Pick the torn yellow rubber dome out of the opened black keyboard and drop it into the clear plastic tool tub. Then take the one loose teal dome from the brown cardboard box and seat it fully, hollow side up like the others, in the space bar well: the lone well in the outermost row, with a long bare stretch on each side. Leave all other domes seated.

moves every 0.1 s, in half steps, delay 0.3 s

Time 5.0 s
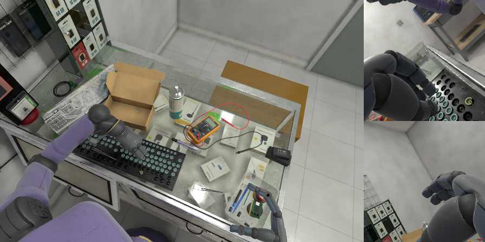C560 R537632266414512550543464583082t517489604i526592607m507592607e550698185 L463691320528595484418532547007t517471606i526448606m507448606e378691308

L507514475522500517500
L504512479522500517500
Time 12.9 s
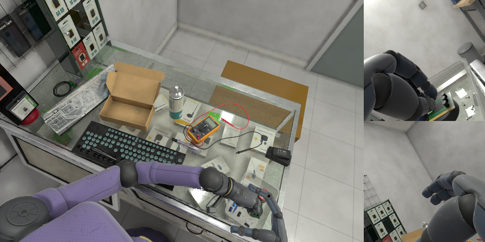C560 R537632266414512550543463583082t517489604i526592607m507592607e550698185 L560694276538592489411539525000t517465605i526454607m507454607e455685301

Lt500499500
Lt500501500i500501500m500501500
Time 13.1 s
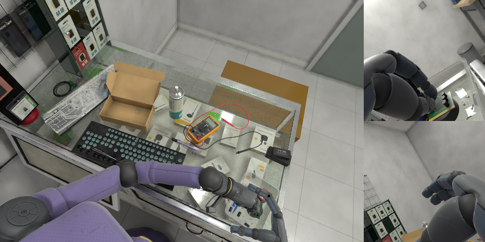C560 R537632266414512550543463583082t517489604i526592607m507592607e550698185 L560694276538592489411539525000t517465605i526454607m507454607e454685301

Lt500502500i500498500m500498500
Lt500504500i500495500m500495500
Lt500508500i500490500m500491500
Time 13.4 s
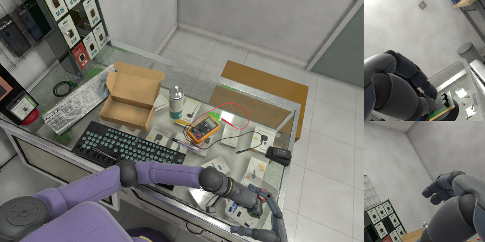C560 R537632266414512550543463583082t517489604i526592607m507592607e550698185 L560694276538592489411539525000t517465605i526454607m507454607e454685301

Li500492500
Li500495500
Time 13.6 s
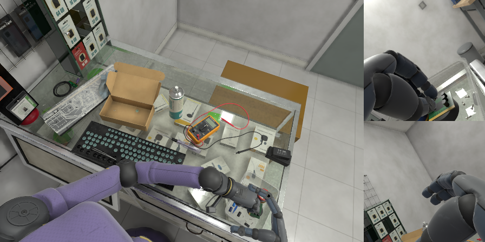C560 R537632266414512550543463583082t517489604i526592607m507592607e550698185 L560694276537592489411539525000t517466605i526454607m507454607e454685301

hold
hold
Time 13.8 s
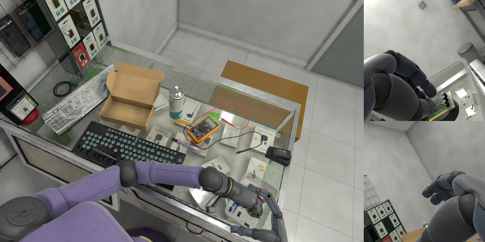C560 R537632266414512550543463583082t517489604i526592607m507592607e550698185 L560694276537592489411539525004t517469605i526450607m507450607e454685301

hold
hold
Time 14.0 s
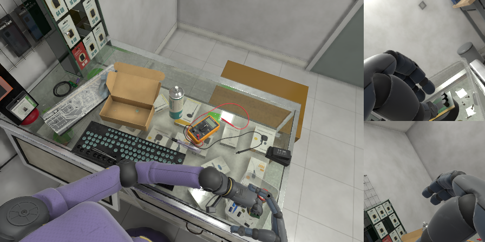C560 R537632266414512550543463583082t517489604i526592607m507592607e550698185 L560694276537592489411539525013t516473605i526445607m507445607e454685301

hold
L492476506
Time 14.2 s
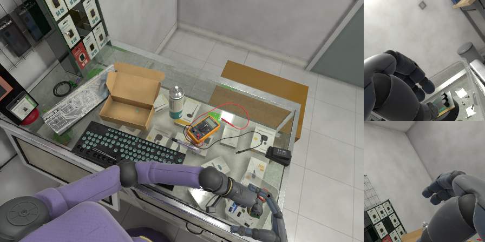C560 R537632266414512550543463583082t517489604i526592607m507592607e550698185 L560694276537592489411539525014t517474605i526445607m507445607e454685301

L483454511
L470448521
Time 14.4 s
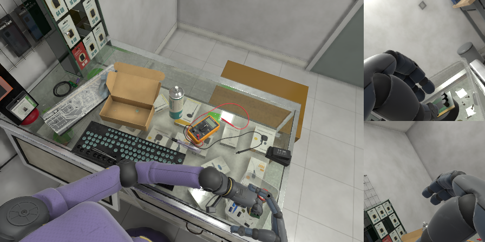C560 R537632266414512550543463583082t517489604i526592607m507592607e550698185 L560694276537592489411539525014t517474605i526445607m507445607e454685301

L457454531501500502500
L439464545
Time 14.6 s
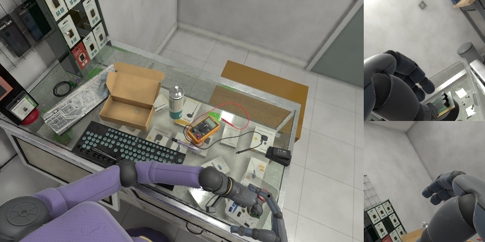C560 R537632266414512550543463583082t517489604i526592607m507592607e550698185 L560694276537592489411539525014t517474605i526445607m507445607e454684301

L426476557503502501500
L418484563503502503500
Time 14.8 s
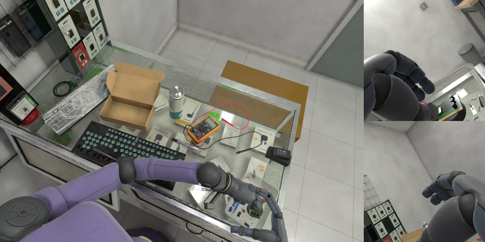C560 R537632266414512550543463583082t517489604i526592607m507592607e550698185 L557687279538592489411539525014t517474605i526445607m507445607e453683304

L418488563
L417490565503500503500
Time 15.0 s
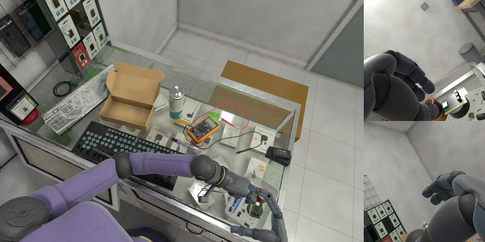C560 R537632266414512550543463583082t517489604i526592607m507592607e550698185 L551683283537592490411538525014t517474605i526445607m507445607e449682308

L415492566503500503500
L415494566504502505500
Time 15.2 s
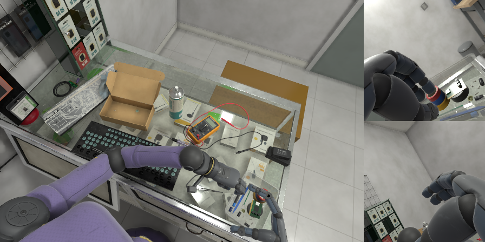C560 R537632266414512550543463583082t517489604i526592607m507592607e550698185 L545682289537593490411538526014t517474605i526445607m507445607e442682313

L416496563
L416498563502500504500
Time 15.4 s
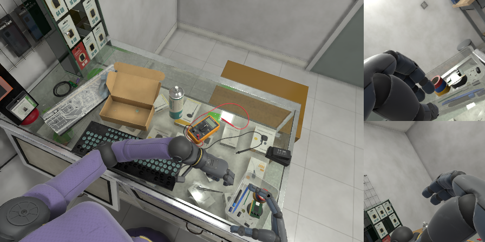C560 R537632266414512550543463583082t517489604i526592607m507592607e550698185 L534681297536593492411536526014t517474605i526445607m507445607e433682317

L417498565502500504500
L419500564503502503500
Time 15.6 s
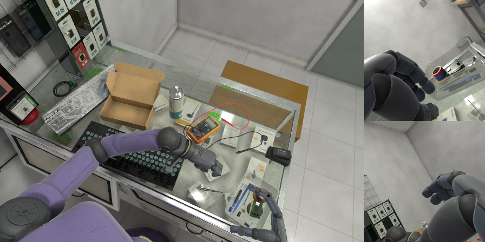C560 R537632266414512550543463583082t517489604i526592607m507592607e550698185 L525680305534594493410535527014t517474605i526445607m507445607e425681321

L419500566503502503500
L419500566
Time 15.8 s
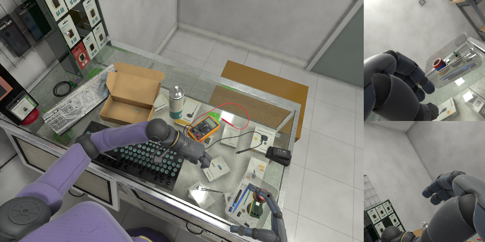C560 R537632266414512550543464583082t517489604i526592607m507592607e550698185 L515680312533594494410534527014t517474605i526445607m507445607e416680323

L418502569502500504500
L420504568503500503500
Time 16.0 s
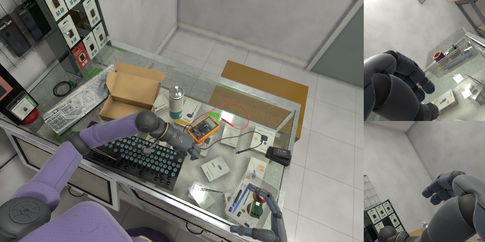C560 R537632266414512550543463583082t517489604i526592607m507592607e550698185 L509680317532594494410533528014t517474605i526445607m507445607e407679325

L420504568503500503500
L423506569503500503500
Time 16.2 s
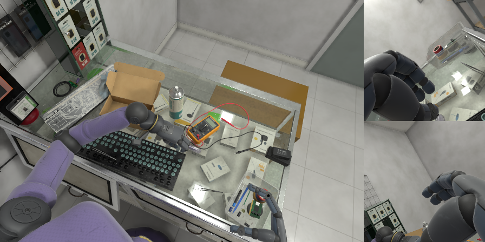C560 R537632266414512550543463583082t517489604i526592607m507592607e550698185 L498681327532595495410532529014t517474605i526445607m507445607e399677325

L425508570
L426512572501500502500
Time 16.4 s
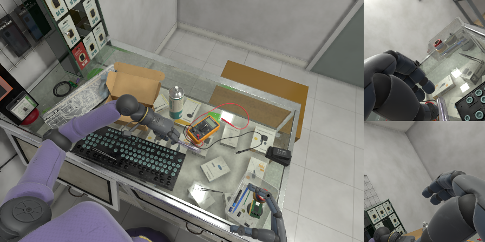C560 R537632266414512550543463583082t517489604i526592607m507592607e550698185 L491681333531595496409530529014t517474605i526445607m507445607e392675325

L427514574502502504500
L432518576
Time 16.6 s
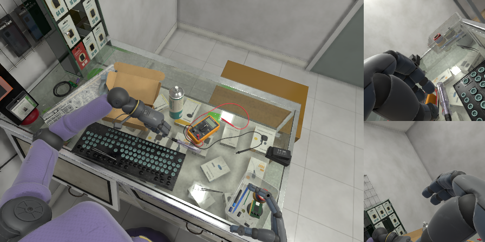C560 R537632266414512550543463583082t517489604i526592607m507592607e550698185 L481682342530595497409529530014t517474605i526445607m507445607e386673324

L437522576503500501500
L441522572503500501500
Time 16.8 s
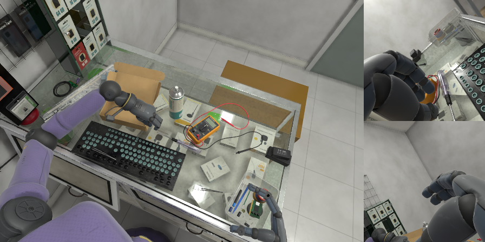C560 R537632266414512550543464583082t517489604i526592607m507592607e550698185 L473684350529596498409528530014t517474605i526445607m507445607e382671323

L445522566503500503500
L453520559
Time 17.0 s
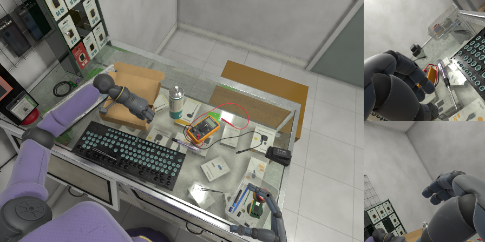C560 R537632266414512550543464583082t517489604i526592607m507592607e550698185 L465686359528596498409527531014t517474605i526445607m507445607e380670323

L461518551
L468514542503500501500
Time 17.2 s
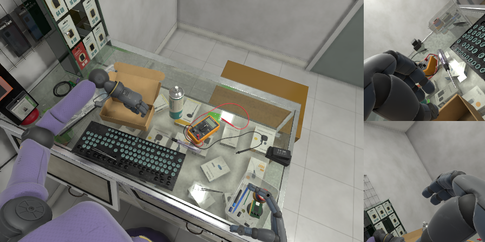C560 R537632266414512550543464583082t517489604i526592607m507592607e550698185 L458689367528596498409527531014t517474605i526445607m507445607e381670324

L473510533
L485504517
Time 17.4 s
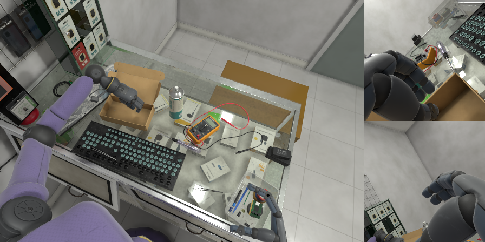C560 R537632266414512550543464583082t517489604i526592607m507592607e550698185 L453692374527596499409526531014t517474605i526445607m507445607e383669325

L495498504
L498496496501500502500
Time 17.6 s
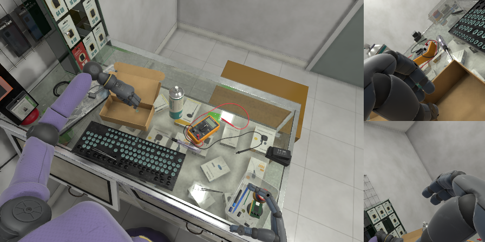C560 R537632266414512550543464583082t517489604i526592607m507592607e550698185 L449694379527596499409526531014t517474605i526445607m507445607e385668326

hold
hold
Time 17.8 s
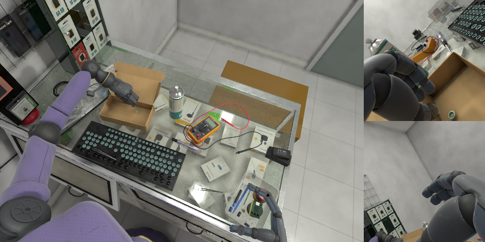C560 R536632266414512550543464583082t517489604i526592607m507592607e550698185 L448695382527596500409526531014t517474605i526445607m507445607e386668327

hold
L501496497
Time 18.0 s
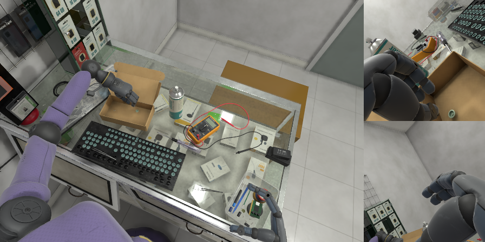C560 R537632266414512550543464583082t517489604i526592607m507592607e550698185 L447695382527596500409525531014t517474605i526445607m507445607e386668327

L503496497
hold
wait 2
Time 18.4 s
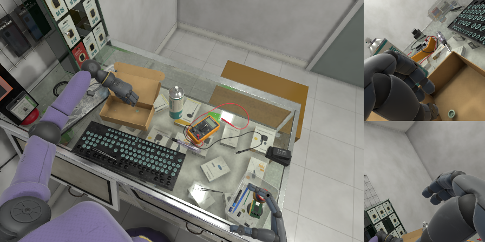C560 R537632266414512550543464583082t517489604i526592607m507592607e550698185 L447695382526596500408525531014t517474605i526445607m507445607e386667327

L504510498504502505500
L506524500507502512500
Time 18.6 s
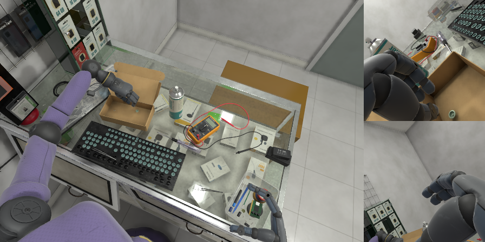C560 R537632266414512550543464583082t517489604i526592607m507592607e550698185 L448695382526596500408525531014t517474605i526445607m507445607e387668327

L511530500509504516500
L512530502511504515500
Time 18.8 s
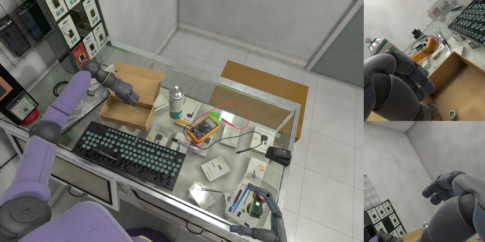C560 R536632266414512550543464583082t517489604i526592607m507592607e550698185 L448695382526597500408525532014t517474605i526445607m507445607e387668327

L512530502509504516500
L507526501508502514500
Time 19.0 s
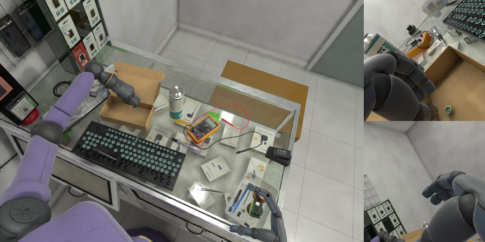C560 R536632266414512550543464583082t517489604i526592607m507592607e550698185 L448698382522598502408520533014t517474605i526445607m507445607e388668327

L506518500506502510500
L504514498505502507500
